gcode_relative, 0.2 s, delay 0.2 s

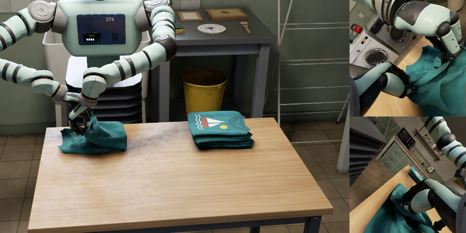R 387 -71 77, 1 26 -97, 0 97 26, 0, tips 14 35 103, 18 48 105, 4 48 105. L 498 -72 75, -1 26 -96, 1 96 26, 0, tips 14 -35 103, 17 -48 105, 3 -47 104. Base. Camera 2079 33 941, -88 12 -46, 12 99 2

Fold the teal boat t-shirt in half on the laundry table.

T1 G91 G1 X0.4 Y-10.8 Z-10.1 A1.1 B0.0 C0.0 S0.3
T2 G91 G1 X1.0 Y-11.6 Z-10.7 A1.4 B0.0 C0.0 S0.0
T2 M100 (index) 0.0 1.8 0.1
